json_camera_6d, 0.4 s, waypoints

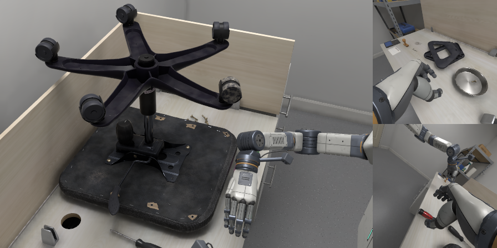R 150 262 1104, -10 96 26, -21 24 -95, 70, tips 15 4 124, 21 89 126, 4 89 125, -13 89 122, -27 90 109. L -52 409 872, -42 42 81, 69 -44 58, 20, tips 15 -22 124, 15 -72 125, 7 -43 74, -10 -40 66, -21 -39 59. Camera 1033, 3 -77 -63
{"right": {"position": [0.150, 0.262, 1.104], "rotation": [0.974, 0.147, -0.175, -0.206, 0.236, -0.950], "gripper": 0.070, "thumb": [0.015, 0.004, 0.124], "index": [0.021, 0.089, 0.126], "middle": [0.004, 0.089, 0.125], "ring": [-0.013, 0.089, 0.122], "little": [-0.027, 0.090, 0.109]}, "left": {"position": [-0.052, 0.409, 0.872], "rotation": [-0.597, -0.795, 0.103, 0.686, -0.440, 0.580], "gripper": 0.020, "thumb": [0.015, -0.022, 0.124], "index": [0.015, -0.072, 0.125], "middle": [0.007, -0.043, 0.074], "ring": [-0.010, -0.040, 0.066], "little": [-0.021, -0.039, 0.059]}}

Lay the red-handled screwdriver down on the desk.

{"right": {"position": [0.150, 0.263, 1.103], "rotation": [0.974, 0.145, -0.175, -0.206, 0.237, -0.949], "gripper": 0.070, "thumb": [0.015, 0.005, 0.124], "index": [0.021, 0.089, 0.126], "middle": [0.004, 0.089, 0.125], "ring": [-0.012, 0.089, 0.122], "little": [-0.028, 0.091, 0.108]}, "left": {"position": [-0.052, 0.409, 0.871], "rotation": [-0.597, -0.795, 0.103, 0.686, -0.440, 0.580], "gripper": 0.020, "thumb": [0.015, -0.022, 0.124], "index": [0.015, -0.071, 0.125], "middle": [0.007, -0.044, 0.074], "ring": [-0.010, -0.040, 0.065], "little": [-0.021, -0.039, 0.059]}}
